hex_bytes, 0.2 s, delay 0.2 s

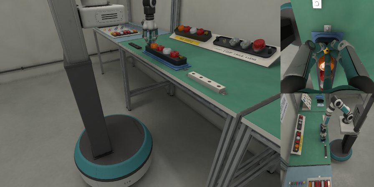R 57 294 1155, 0 100 0, 90 0 -43, 17, tips 0 -17 146, 15 -7 145, 10 13 146, -8 14 145, -16 -5 146. Base. Camera 1167, -3 53 85, 100 6 0

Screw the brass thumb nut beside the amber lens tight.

8048087FA7FA7FDD1EFBF800800800800800800800800800800800800800800800800800800
